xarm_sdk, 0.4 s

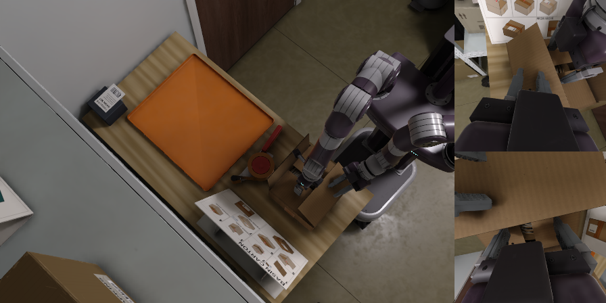R 457 -130 968, 4 0 -100, 100 0 4, 94. L 416 -36 1001, 76 -26 -59, -33 -94 0, 30. Base. Camera 875 24 2649, -17 -26 -95, -71 70 -7
right.set_servo_cartesian([457.4, -129.7, 967.8, 177.5, -0.2, 90.1])
right.set_gripper_position(847)
left.set_servo_cartesian([416.0, -36.3, 1001.2, -179.7, -54.0, -19.4])
left.set_gripper_position(267)
base.move(0.0, 0.0, 0.0)

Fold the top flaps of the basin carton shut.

right.set_servo_cartesian([470.3, -154.6, 1047.6, 176.4, -0.6, 90.1])
left.set_servo_cartesian([415.4, -47.5, 983.8, -180.3, -53.7, -19.2])
left.set_gripper_position(271)
base.move(0.1, -0.2, 0.0)
